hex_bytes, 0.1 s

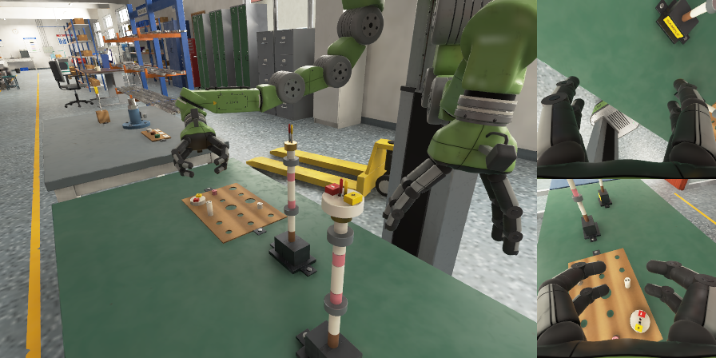R -171 289 709, 24 54 -81, -96 0 -28, 50, tips 18 -33 132, 18 33 132, -18 33 132, -18 -33 132. L 240 248 367, -13 99 -7, -96 -11 28, 126, tips 18 74 147, 18 -74 147, -18 -74 147, -18 74 147. Base. Camera 404, -2 41 91, 100 4 0

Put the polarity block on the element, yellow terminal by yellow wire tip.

7488647D27AE80683F9B3800800800800800800800800800800800800800800800800800800000800800800800800800800800800800800800800800800
